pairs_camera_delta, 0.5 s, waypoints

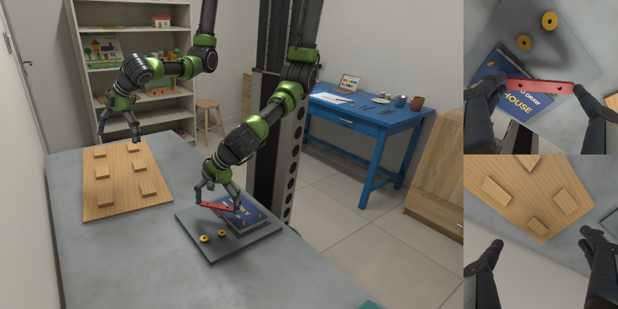R -387 -67 951, -12 95 30, 96 18 -20, 122, tips 0 -70 146, 12 69 147, -12 69 147. L -45 152 858, -2 89 46, -96 -15 23, 106, tips 0 61 146, 12 -61 147, -12 -62 147. Base. Camera 611, 2 -89 -46

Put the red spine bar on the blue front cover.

R: position x=+0 y=+0 z=-1 rotation rx=+0.0 ry=-0.3 rz=+0.1 grip=-1 thumb thumb_x=+0 thumb_y=+1 thumb_z=+0 index index_x=+0 index_y=-1 index_z=+0 middle middle_x=+0 middle_y=+0 middle_z=+0 | L: position x=+75 y=+9 z=-12 rotation rx=+0.6 ry=-40.4 rz=-20.9 grip=-15 thumb thumb_x=+0 thumb_y=-7 thumb_z=+1 index index_x=+0 index_y=+5 index_z=+1 middle middle_x=+0 middle_y=+6 middle_z=+1 | base forward=+0 left=+0 turn_left=+0.0
